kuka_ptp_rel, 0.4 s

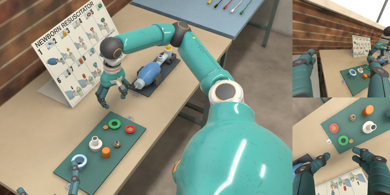R joints 106 74 -56 110 101 -102 10, 478 -219 957, 2 -1 -100, 61 79 1, 55, tips 0 -37 146, 12 36 147, -12 36 147. L joints 14 71 30 143 -109 31 -63, 467 215 1073, 77 -64 -7, -62 -77 15, 126, tips 0 75 145, 12 -74 147, -12 -74 147. Torso joints 378. Base. Camera 52 631 1919, 24 -66 -71, -94 -34 1

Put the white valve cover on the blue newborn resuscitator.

R: PTP_REL {A1 6.37, A2 -14.16, A3 -6.78, A4 -6.86, A5 -1.91, A6 1.71, A7 -5.90}
R: GRIP(55.4)
L: PTP_REL {A1 -0.01, A2 -0.06, A3 -0.20, A4 0.01, A5 -0.16, A6 -0.03, A7 0.01}
